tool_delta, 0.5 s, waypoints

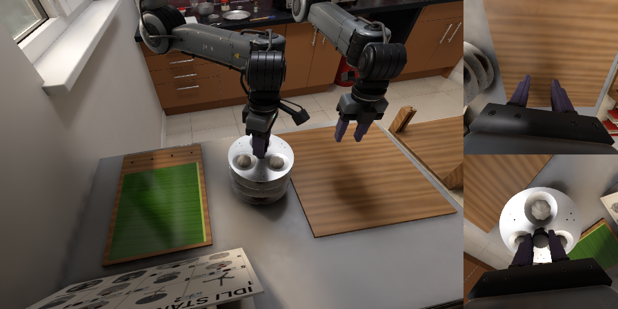R 55 420 410, 0 100 0, -42 0 -91, 32. L 300 436 456, 0 100 0, 100 0 -4, 42. Base. Camera 587, -4 74 68, 100 5 0

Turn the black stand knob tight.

R500500500500500502515 L500500500500500500500 B500500500
